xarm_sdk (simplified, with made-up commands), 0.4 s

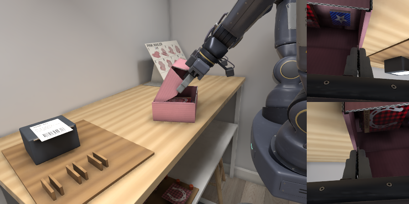R 456 -132 126, 64 11 -76, -15 99 1, 2. L 419 78 126, 64 12 -76, -19 98 -1, 2. Base. Camera 227 693 303, 42 -85 -33, -91 -42 -6
right.set_servo_cartesian([455.8, -131.5, 126.4, 179.4, 40.5, -171.5])
right.set_gripper_position(16)
left.set_servo_cartesian([418.5, 77.9, 125.8, -179.5, 40.4, -168.9])
left.set_gripper_position(16)
base.move(0.0, 0.0, 0.0)

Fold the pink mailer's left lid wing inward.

right.set_servo_cartesian([450.9, -133.1, 117.9, 180.0, 45.0, -170.1])
right.set_gripper_position(3)
left.set_servo_cartesian([414.0, 78.3, 116.5, -180.3, 44.8, -170.4])
left.set_gripper_position(124)
